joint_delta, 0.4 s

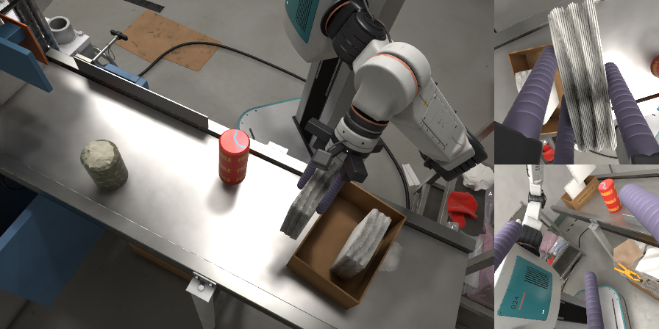R joints 146 61 58 113 25 -65 113, 450 -57 1308, -14 96 -24, 95 20 25, 116. L joints 113 102 114 111 -32 -154 -78, 380 641 1190, 36 26 -90, 59 -81 0, 55. Torso joints 679. Camera 635 855 1803, -21 -44 -87, -95 32 7

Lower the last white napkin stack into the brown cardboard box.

R499499500498501499500500 L434588579501509525401493
